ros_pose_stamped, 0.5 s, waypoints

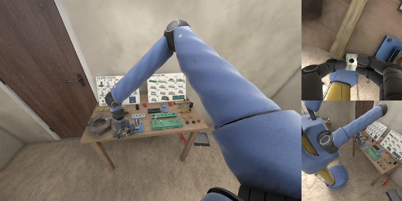R 618 62 814, 1 -2 -100, 24 -97 2, 23, tips 0 -24 159, 15 21 160, -15 21 161. Base. Head -14 38. Camera 142 -23 1502, 76 -19 -62, -24 -97 0
pose: {position: {x: 0.6181, y: 0.0622, z: 0.8140}, orientation: {x: 0.992, y: 0.123, z: 0.003, w: 0.008}}
gripper: {position: 0.0232}
thumb: {thumb_x: 0.0000, thumb_y: -0.0243, thumb_z: 0.1589}
index: {index_x: 0.0152, index_y: 0.0215, index_z: 0.1604}
middle: {middle_x: -0.0152, middle_y: 0.0214, middle_z: 0.1606}
base: {forward: 0.0000, left: 0.0000, turn_left: 0.000}
head: {pan: -0.243, tilt: 0.663}

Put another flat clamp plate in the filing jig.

pose: {position: {x: 0.6165, y: 0.0585, z: 0.9100}, orientation: {x: 0.997, y: 0.075, z: 0.000, w: 0.006}}
gripper: {position: 0.0085}
thumb: {thumb_x: 0.0000, thumb_y: -0.0209, thumb_z: 0.1574}
index: {index_x: 0.0152, index_y: 0.0176, index_z: 0.1588}
middle: {middle_x: -0.0152, middle_y: 0.0175, middle_z: 0.1588}
